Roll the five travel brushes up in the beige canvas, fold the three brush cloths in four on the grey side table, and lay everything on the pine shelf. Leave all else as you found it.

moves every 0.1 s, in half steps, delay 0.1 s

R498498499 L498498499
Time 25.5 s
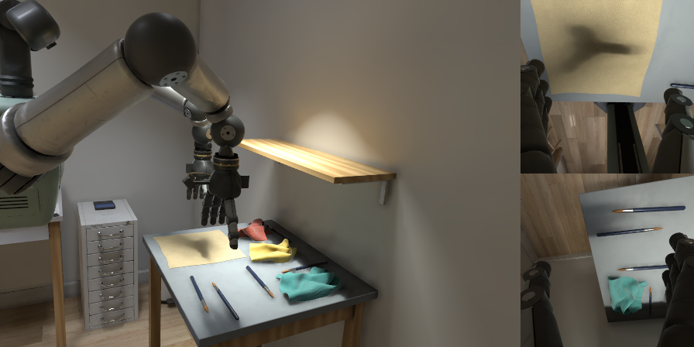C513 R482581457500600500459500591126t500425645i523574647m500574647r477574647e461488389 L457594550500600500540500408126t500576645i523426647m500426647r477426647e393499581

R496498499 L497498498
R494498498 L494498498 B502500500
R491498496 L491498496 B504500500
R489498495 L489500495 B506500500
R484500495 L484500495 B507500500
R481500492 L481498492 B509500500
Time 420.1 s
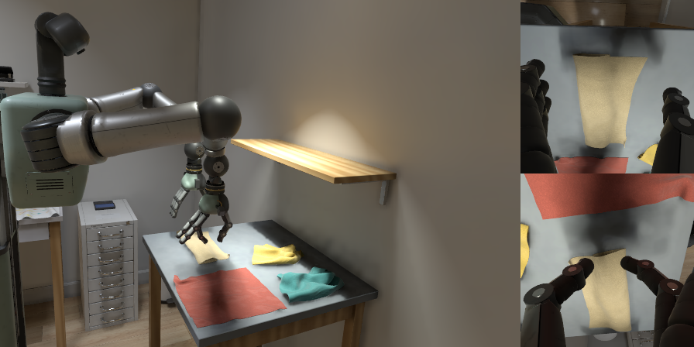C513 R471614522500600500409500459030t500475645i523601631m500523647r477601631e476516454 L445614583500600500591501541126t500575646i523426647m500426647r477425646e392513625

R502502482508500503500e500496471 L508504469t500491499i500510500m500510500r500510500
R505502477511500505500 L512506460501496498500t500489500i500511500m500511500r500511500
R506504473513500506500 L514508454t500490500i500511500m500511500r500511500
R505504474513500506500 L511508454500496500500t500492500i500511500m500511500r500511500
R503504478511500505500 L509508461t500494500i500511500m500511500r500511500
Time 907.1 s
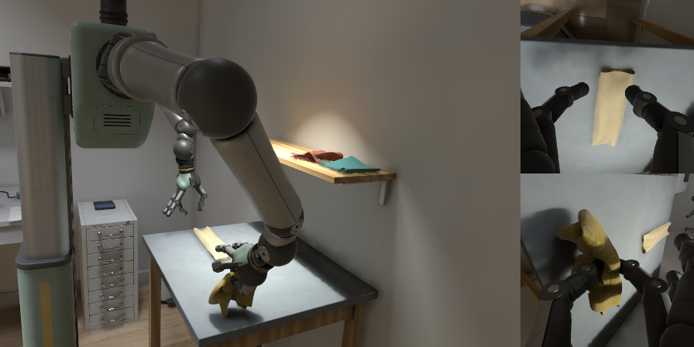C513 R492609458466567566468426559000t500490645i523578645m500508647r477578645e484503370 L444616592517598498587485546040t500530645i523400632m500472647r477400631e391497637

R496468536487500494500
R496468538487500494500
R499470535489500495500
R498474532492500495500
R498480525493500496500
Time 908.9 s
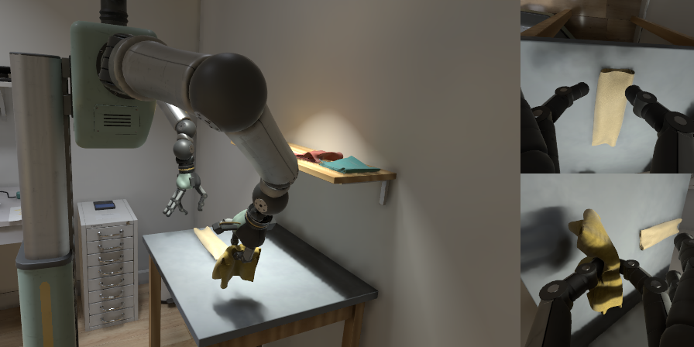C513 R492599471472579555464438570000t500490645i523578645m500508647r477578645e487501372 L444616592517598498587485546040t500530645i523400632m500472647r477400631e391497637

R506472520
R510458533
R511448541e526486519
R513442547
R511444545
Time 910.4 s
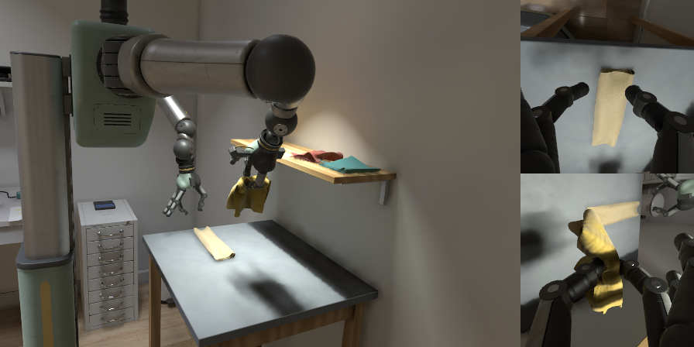C513 R496560503472579555463438570000t500490645i523578645m500508647r477578645e504492389 L444616592517598498587485546040t500530645i523400632m500472647r477400631e391497637

R487442542
R487440542
R485440541
R484436542
R483434544
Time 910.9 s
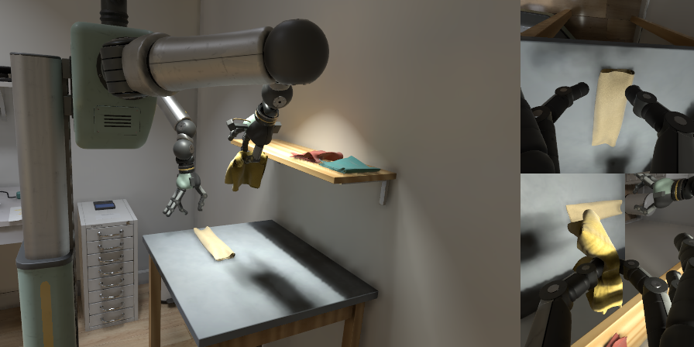C513 R493546513472579554463439570000t500490645i523578645m500508647r477578645e510485399 L444616592517598498587485547040t500530645i523400632m500472647r477400631e390497637

R481436543
R481438543
R480438545e515462546
R481444543e511462548
R481450543e510466547
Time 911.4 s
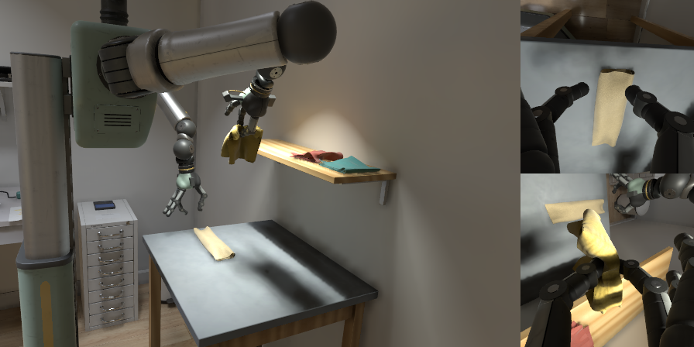C513 R488527526472579554463439570000t500490645i523578645m500508647r477578645e515476411 L444616592517598498587485546040t500530645i523400632m500472647r477400631e391497637

R482456546502500501500
R482462546
R484470547
R484476549
R486480558
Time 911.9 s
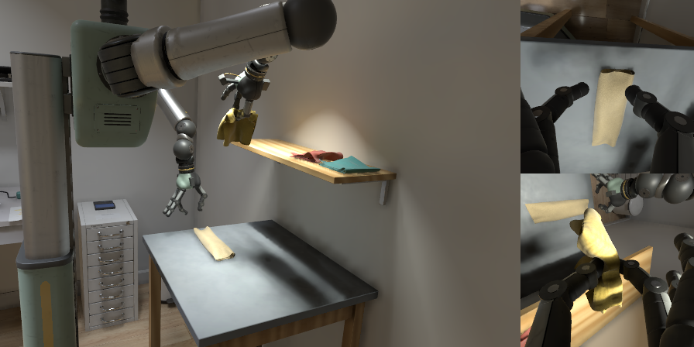C513 R483517540471579554463438570000t500490645i523578645m500508647r477578645e517468425 L444616592517598498587485546040t500530645i523400632m500472647r477400631e391497637

R489484564
R493486572e498480575
R497486577
R503488579
R509488578
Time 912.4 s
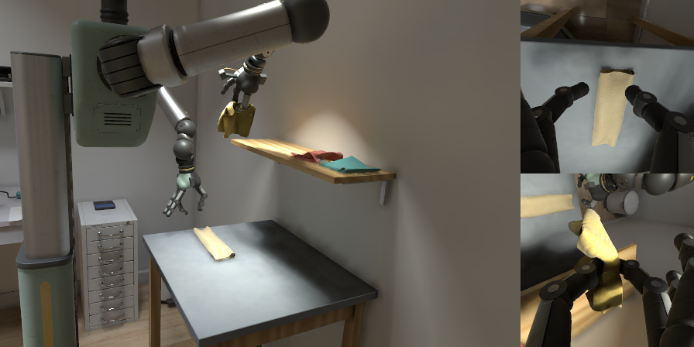C513 R482513560471579554463439570000t500490645i523578645m500508647r477578645e517463444 L444616592517598498587485547040t500530645i523400632m500472647r477400631e391497636

R515490572
R519492565
R527494554
R532496542
R539498532
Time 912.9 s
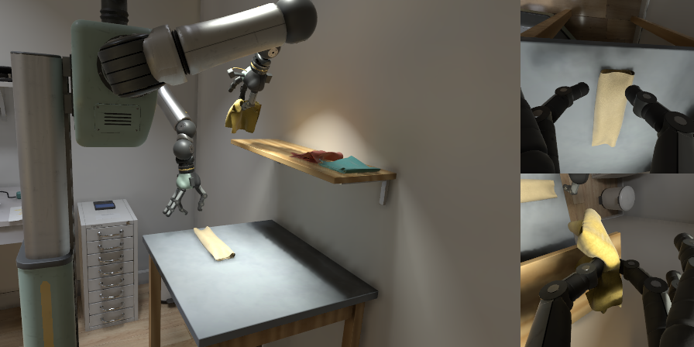C513 R488512578471579554463439570000t500490645i523578645m500508647r477578645e514461462 L444616592517598498587485547040t500530645i523400632m500472647r477400631e391497636

R545500527e487492530
R548502525
R551502524
R555506526
R561508528
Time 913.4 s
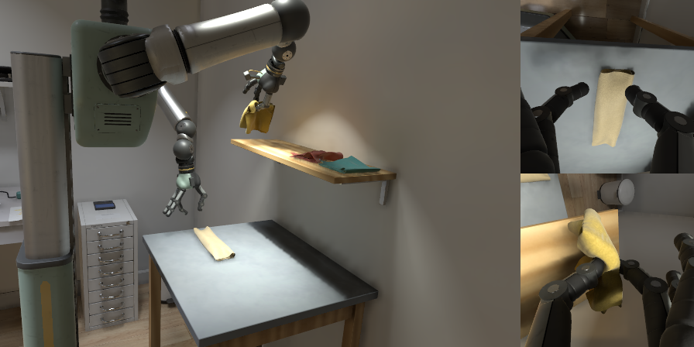C513 R501512587471579554463438570000t500490645i523578645m500508647r477578645e511461470 L444616592517598498587485546040t500530645i523400632m500472647r477400631e391497636

R562510529
R563510527
R560510525
R554510523
R543508519
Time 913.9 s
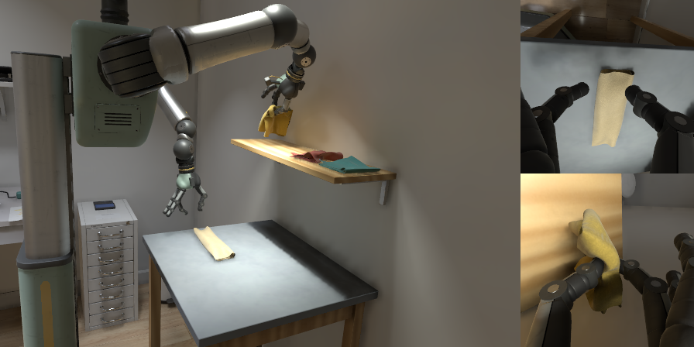C513 R518515595471579554464438570000t500490645i523578645m500508647r477578645e506462483 L444616592517598498587485547040t500530645i523400632m500472647r477400631e391497637

R531504511
R515502503
hold
hold
hold
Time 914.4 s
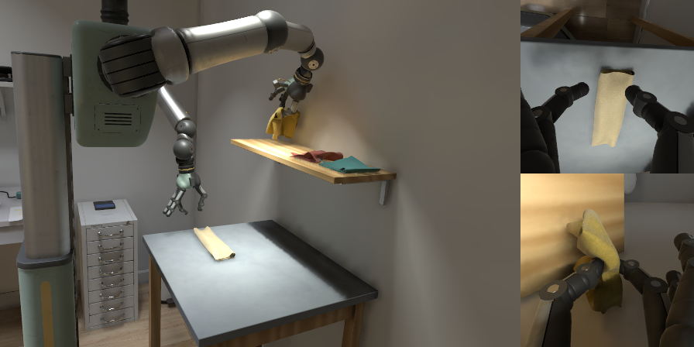C513 R524517598471579554463438570000t500490645i523578645m500508647r477578645e501465491 L444616592517598498587485547040t500530645i523400632m500472647r477400631e391497637

hold
R498498496
hold
hold
hold
hold
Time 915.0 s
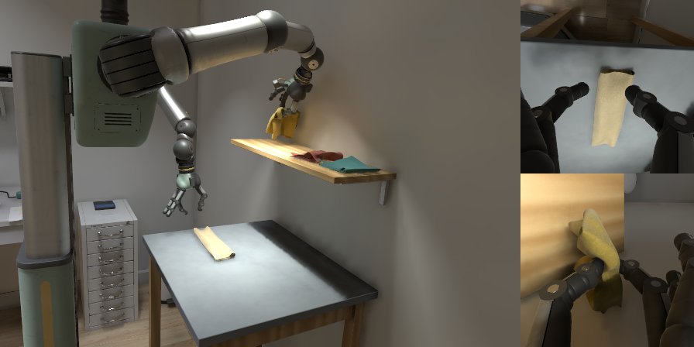C513 R524516598471579555464438570000t500490645i523578645m500508647r477578645e501465491 L444616592517598498587485547040t500530645i523400632m500472647r477400631e391497636

R497498493
R497498491
R497498491
hold
hold
hold
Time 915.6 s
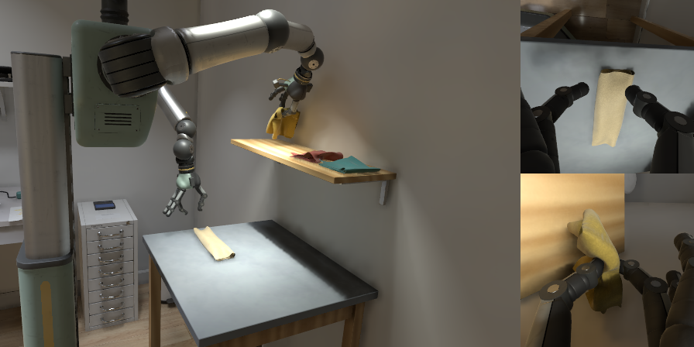C513 R524516598471579555463438570000t500490645i523578645m500508647r477578645e502464490 L444616592517598498587485546040t500530645i523400632m500472647r477400631e391497637

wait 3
R498504492
R500512488
R503518485
R504522483
R505522482
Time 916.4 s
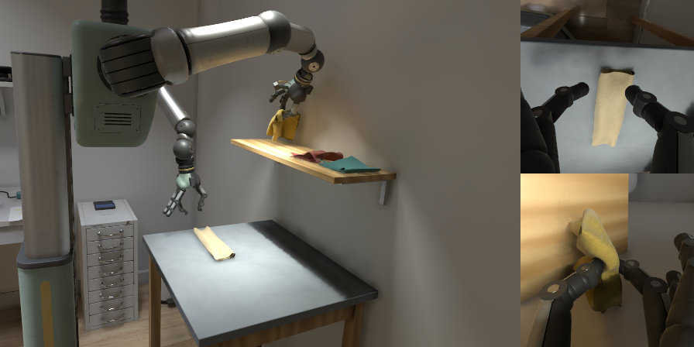C513 R525519596471579555463438570000t500490645i523578645m500508647r477578645e504465489 L444616592517598498587485547040t500530645i523400632m500472647r477400631e391497637

R506518480502502501500
R505514477
R506514476502500501500
R508512477
R509510475503500499500
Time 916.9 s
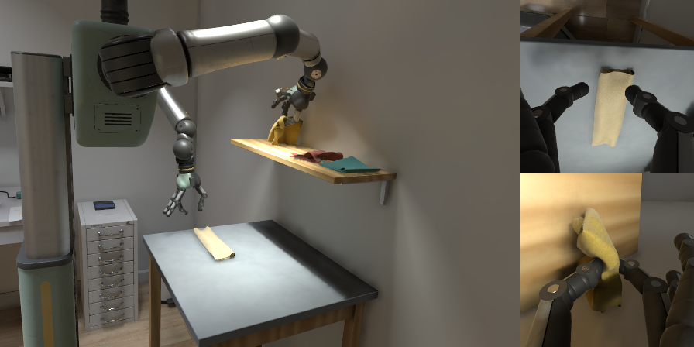C513 R527524592471578556464437569000t500490645i523578645m500508647r477578645e508468483 L444616592517598498587485546040t500530645i523400632m500472647r477400631e391497637

R508510474504500501500
R510510471503500502500
R511510472503500502500
R510508473
R509510475503500502500
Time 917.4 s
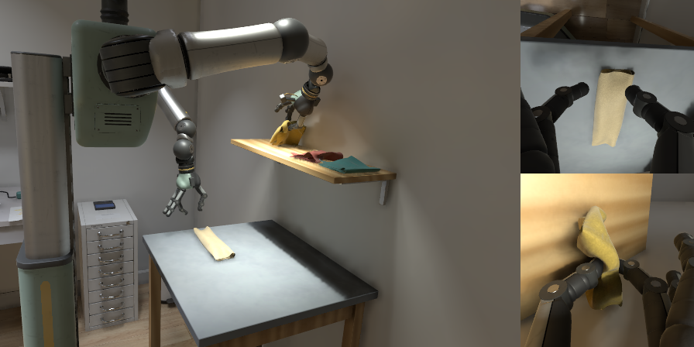C513 R530527586470576558465435567000t500490645i523578645m500508647r477578645e513471475 L444616592517598498587485547040t500530645i523400632m500472647r477400631e391497637

R509510475503500502500
R509510472503500502500
R510508473503500502500e510508478
R510510473503500502500e509508479
R509508475504500501500e508510481
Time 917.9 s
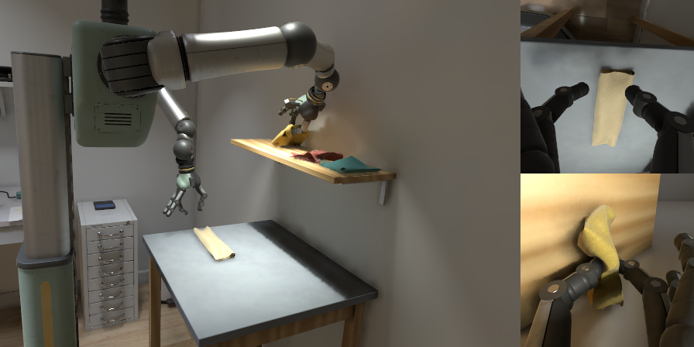C513 R533530580469573560466432565000t500490645i523578645m500508647r477578645e516474468 L444616592517598498587485547040t500530645i523400632m500472647r477400631e391497637

R510504473504500501500e507510483
R510504473e507508483
R510504473502500501500e505506484
R509504472503500502500e504504483
R511502472e504504483
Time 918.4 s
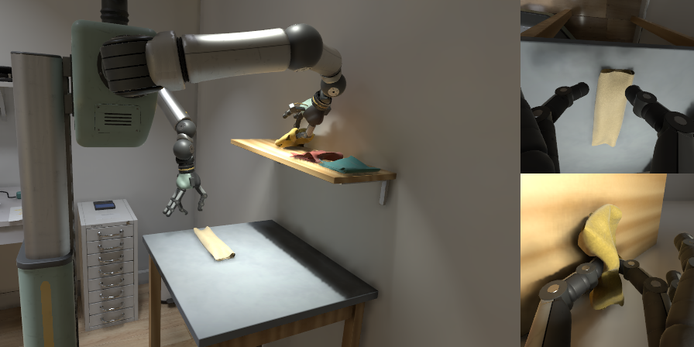C513 R536532574468571562467430563000t500490645i523578645m500508647r477578645e519476461 L444616592517598498587485547040t500530645i523400632m500472647r477400631e391497637

R511502472502500501500
R509504472502500501500
R508508474502500501500
R509508475502500501500
R509510475503500502500
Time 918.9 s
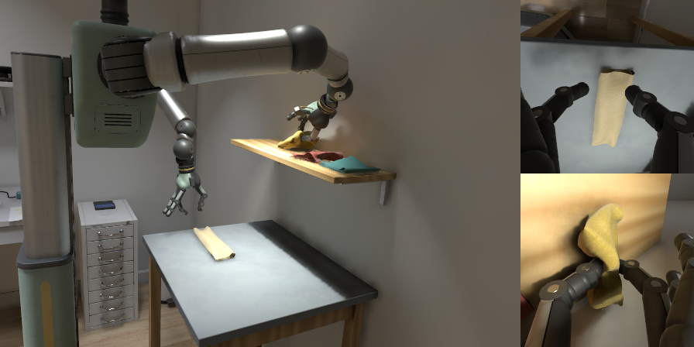C513 R540534567467570564468428562000t500490645i523578645m500508647r477578645e520477455 L444616592517598498587485546040t500530645i523400632m500472647r477400631e391497637

R511512476
R508514477
R507514478502500501500
R506512480
R505508484
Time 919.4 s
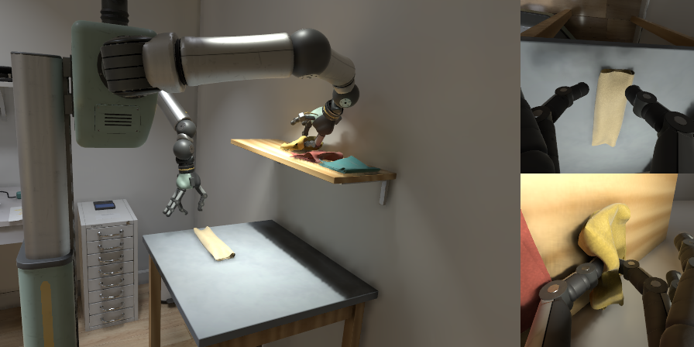C513 R542537562466568565469427561000t500490645i523578645m500508647r477578645e521480450 L444616592517598498587485546040t500530645i523400632m500472647r477400631e391497637

R502506489
R500504493
hold
hold
hold
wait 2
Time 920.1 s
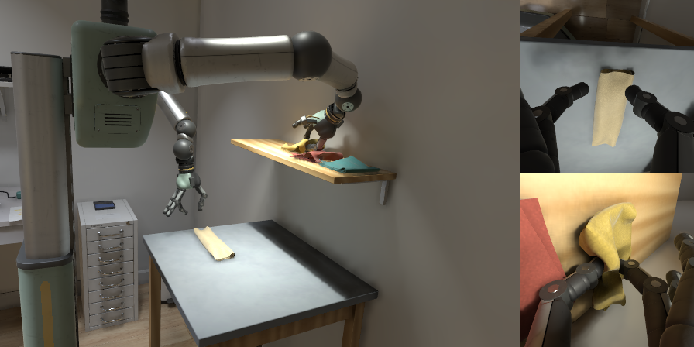C513 R544539560466568565469426560000t500490645i523578645m500508647r477578645e521481449 L444616592517598498587485547040t500530645i523400632m500472647r477400631e391497637

R498498499
hold
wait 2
R498496496503500499500t500523486i500502499m500464476r500502499
R499496494t500508494i500511494m500483489r500511494
R499496494500500500500t500491499i500516491m500507498r500518490
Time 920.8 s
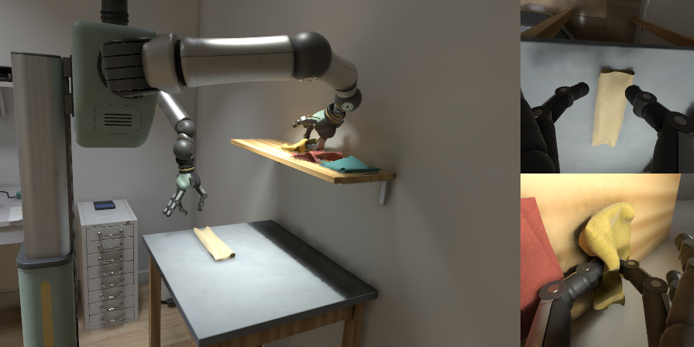C513 R544539560466567566469426560000t500490645i523578645m500508647r477578645e521481449 L444616592517598498587485546040t500530645i523400632m500472647r477400631e391497637

R501496496t500485500i500519488m500516500r500516490
R499496497t500483500i500517488m500519500r500513491
R498496496t500487500m500514501r500510492
Rt500495500m500506500
R499496494m500501500
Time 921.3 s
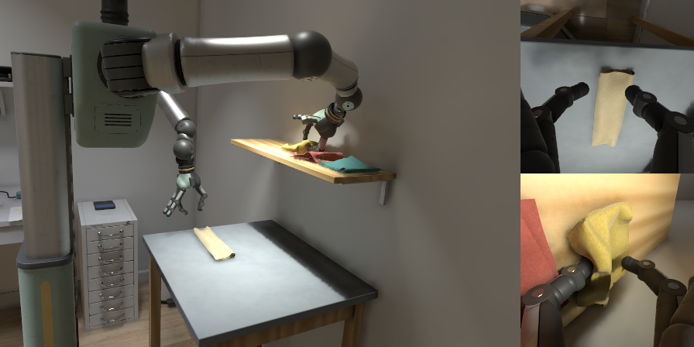C513 R544539560466567566469426560033t500474645i523601630m500524646r477599632e521481449 L444616592517598498587485547040t500530645i523400632m500472647r477400631e391497637

hold
Rm500499500
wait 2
R504492486
R511486476
R514480468
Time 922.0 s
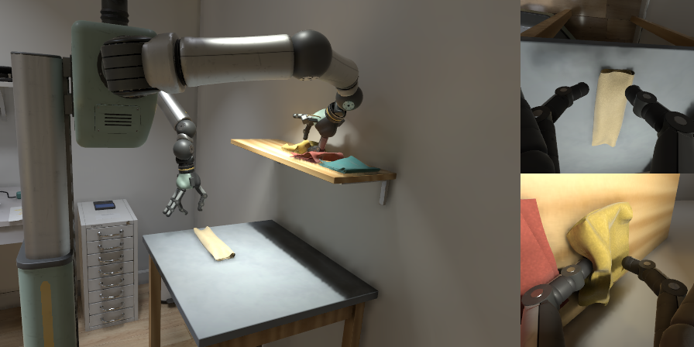C513 R544538559466567565469426560032t500474645i523602629m500524646r477602629e521481448 L444616592517598498587485547040t500530645i523400632m500472647r477400631e391497637

R513474466
R503466466497500498500
R491460470494500498500
R480456472492500497500
R474458474492498495500
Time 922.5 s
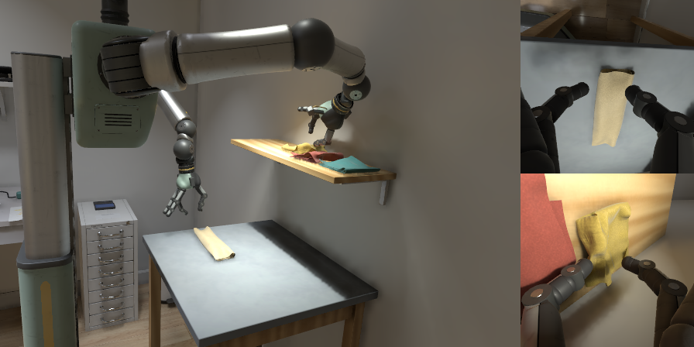C513 R546531551467569564469428562032t500474645i523602629m500524646r477602629e521475442 L444616592517598498587485546040t500530645i523400632m500472647r477400631e391497637

R469462477490498493500
R467468481487498494500
R468474484487496494500e489462505
R467476485488492492500e487460508
R467478488488490492500e487462516
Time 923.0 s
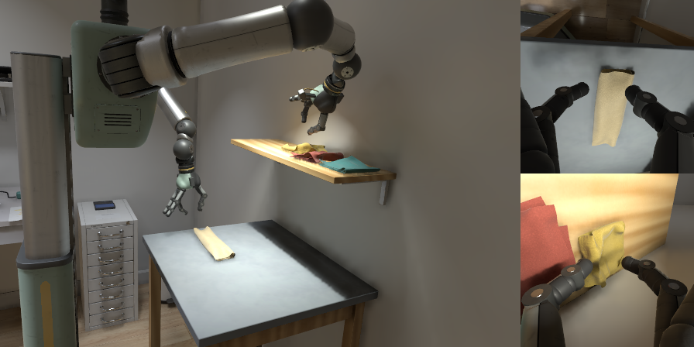C513 R539522545470577556464436568032t500474645i523602629m500524646r477602629e518466439 L444616592517598498587485547040t500530645i523400632m500472647r477400631e391497637

R467480488487488494500
R466484490487488494500
R469488492490488493500
R476492494492490495500
R481496492493492496500
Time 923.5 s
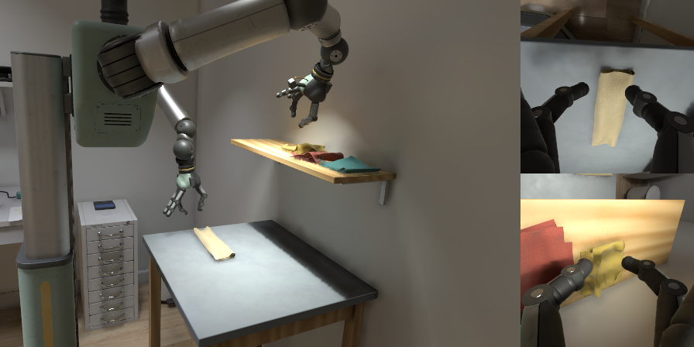C513 R530518543470585544452447570032t500474645i523602629m500524646r477602629e515457442 L444616592517598498587485547040t500530645i523400632m500472647r477400631e391497637

hold
hold
hold
R499500504506502502500t500503500m500497500
R498502513513506502500t500505500m500496500
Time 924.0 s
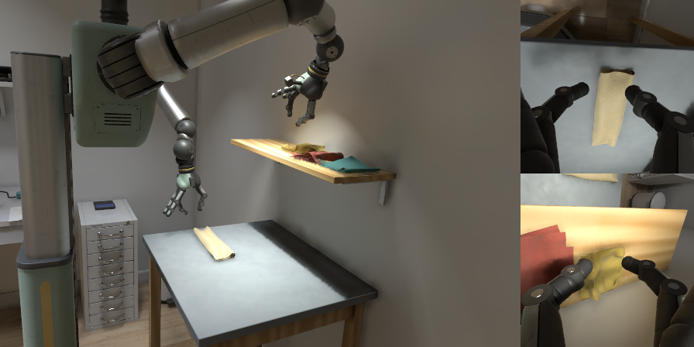C513 R528517542470586541449450570032t500474645i523602629m500524646r477602629e514455443 L444616592517598498587485547040t500530645i523400632m500472647r477400631e391497636

R502504518521508502500
R505506522523510501500t500504500m500496500
R506508523522510503500t500504500m500496500
R507510526522510503500t500504500m500496500
R509514527519508500500t500504500m500496500
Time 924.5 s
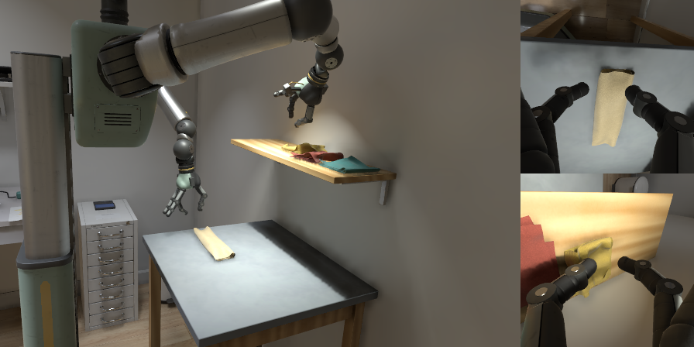C513 R529519549472578557455438564022t500479645i523602629m500519646r477602629e517464437 L444616592517598498587485546040t500530645i523400632m500472647r477400631e391497637

R507516526516506501500t500504500m500496500
R507516526512504500500t500504500m500496500
R508518524507504500500t500504500m500496500
R511522524504502501500t500504500m500496500
R512528522t500504500m500496500
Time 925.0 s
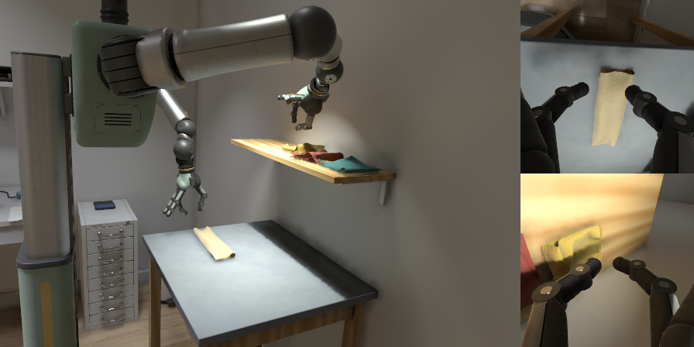C513 R532523557475570567459429558011t500485645i523602629m500513646r477602629e520473436 L444616592517598498587485547040t500530645i523400632m500472647r477400631e391497637

R511532519t500504500m500496500
R509530515t500504500m500496500
R508526510t500504500m500496500e501506520
R506520506t500504500m500496500
R502508501t500504500m500496500
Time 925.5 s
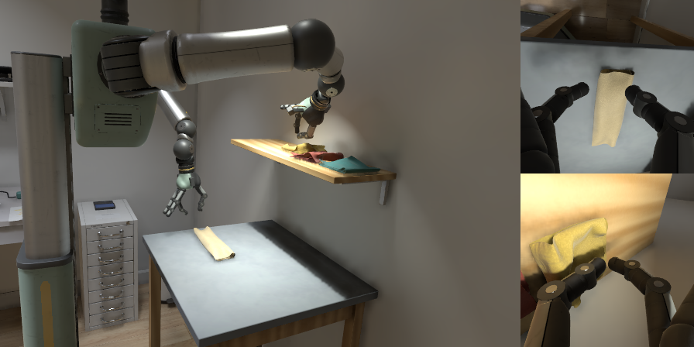C513 R535531563475569568459429557000t500490645i523602629m500508646r477602629e521476443 L444616592517598498587485546040t500530645i523400632m500472647r477400631e391497637

Rt500503499i500500501m500495498
Rt500511495i500496503m500483491r500496504
Rt500506497i500494505m500490495r500494505
Rt500503499i500492507m500495498r500494505
R499504497t500502499m500496499r500494505
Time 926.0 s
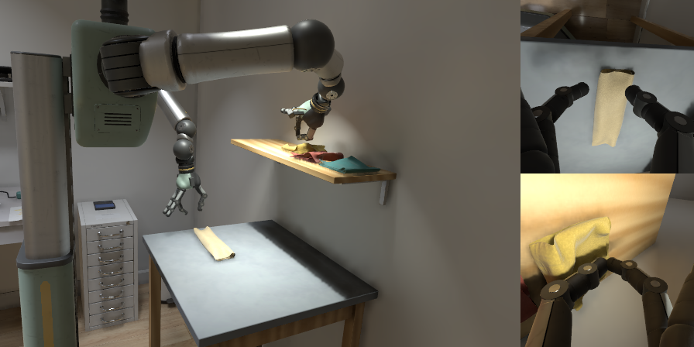C513 R536533563475569568459429557000t500493644i523598633m500505646r477600632e521477443 L444616592517598498587485547040t500530645i523400632m500472647r477400631e391497637

R499508497r500494504
R498510496t500502499i500502499m500496498r500496503
R498508496r500499501
R498510496r500498501
R499510497t500510495i500502498m500484492r500499500
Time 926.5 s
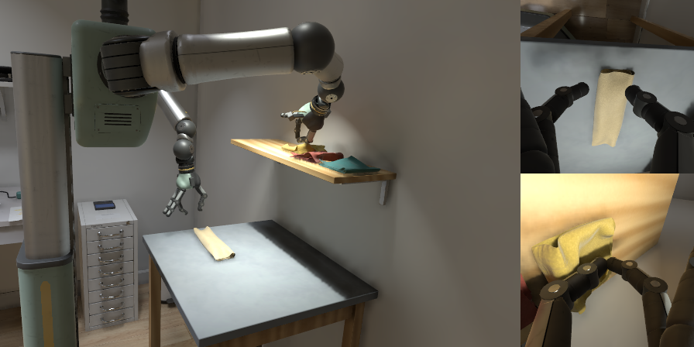C513 R536535563475569568459429557000t500492645i523594636m500506646r477593637e521478443 L444616592517598498587485547040t500530645i523400632m500472647r477400631e391497637

R498510499t500519489i500501499m500472482r500500499
R497510498t500524485i500499501m500465475r500496503
R498510496t500524486i500498501r500493504
R499508497i500498501r500493504
R499508497i500498501r500494504
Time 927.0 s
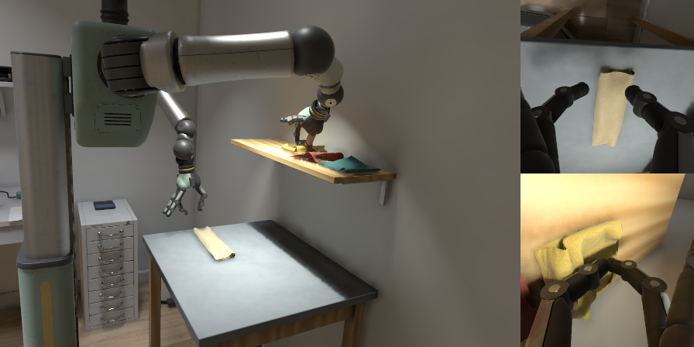C513 R536538563475569568459429557000t500494643i523591638m500505645r477589639e521480444 L444616592517598498587485547040t500530645i523400632m500472647r477400631e391497637

R497510498i500495503r500493503
R498510496i500494503r500494503
R498510496i500494503r500497502
R499510497i500495502r500497501
R498510496i500495502
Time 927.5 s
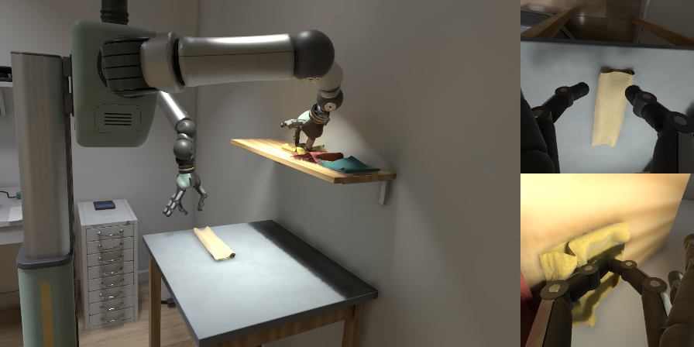C513 R536541563475569568459429557000t500494643i523584642m500505645r477580644e522481444 L444616592517598498587485547040t500530645i523400632m500472647r477400631e391497637

R497512498i500495502r500499500
R498510499i500496502r500499500
R498512496t500522487m500465476
R499498497
R498496499m500464475
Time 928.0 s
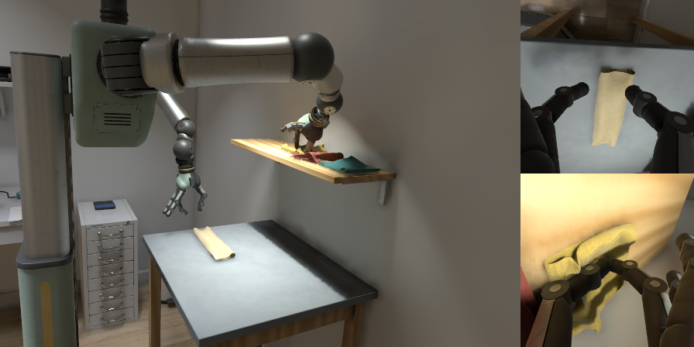C513 R536543563475569568459429557000t500495643i523578645m500506646r477577645e522483444 L444616592518598498587485546040t500530645i523400632m500472647r477400631e391497637

Rr500501500
hold
hold
hold
R498486496m500465476
R496470495t500511493i500506497m500476485r500506497
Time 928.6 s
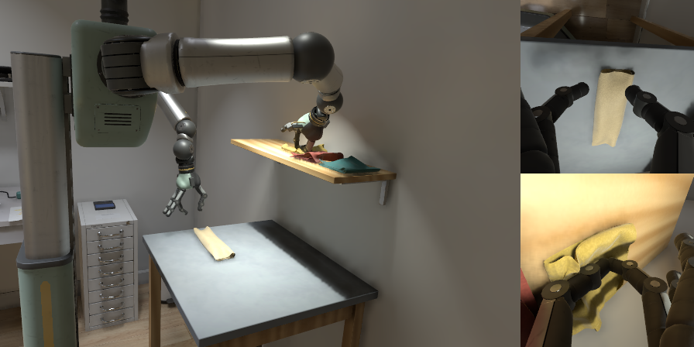C513 R536543564475569568459429557000t500495643i523578645m500506646r477578645e522482444 L444616592517598498587485546040t500530645i523400632m500472647r477400631e391497637

R494454494t500493499i500514492m500499496r500516491
R493448493t500480501i500519489m500517500r500519489
R490446489501502498500t500481501i500517489m500520501r500517489
R487452484t500484502i500513490r500511491
R480454475r500506494
